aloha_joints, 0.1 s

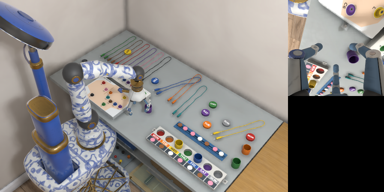R joints 19 -12 -6 128 -3 65 -23, 300 -122 82, -2 -2 -100, 100 -1 -2, 80, tips 0 -48 146, 41 24 146, -42 24 147. Torso joints 345. Base. Camera -610 -967 1487, 52 45 -73, 67 -74 2
[0.328, -0.209, -0.103, 2.234, -0.050, 1.130, -0.401, 0.56, 0.000, -0.048, 0.146, 0.041, 0.024, 0.146, -0.042, 0.024, 0.147, 0.345, 0.000, 0.000, 0.000]

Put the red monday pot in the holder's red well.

[0.263, -0.264, 0.003, 2.283, -0.011, 1.145, -0.249, 0.56, 0.000, -0.048, 0.146, 0.041, 0.024, 0.146, -0.042, 0.024, 0.147, 0.345, 0.000, 0.000, 0.000]
